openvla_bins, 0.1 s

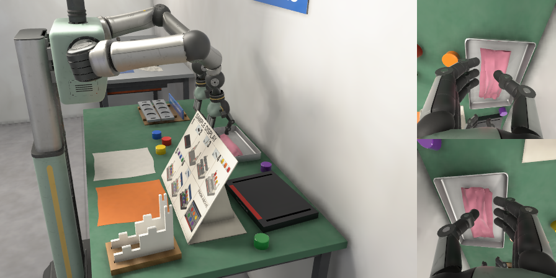R 54 -27 1637, 12 88 45, -95 24 -21, 27, tips 0 -23 145, 23 21 147, 0 21 147, -23 21 147. L -4 -112 1804, 13 88 46, 95 -25 20, 26, tips 0 23 145, 23 -21 147, 0 -21 147, -23 -21 147. Base. Camera 1617, 1 -90 -43

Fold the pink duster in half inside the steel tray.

134 132 134 128 128 128 54 128 128 128 128 128 128 128 128 128 128 128 128 133 134 131 128 128 128 52 128 128 128 128 128 128 128 128 128 128 128 128 128 128 128
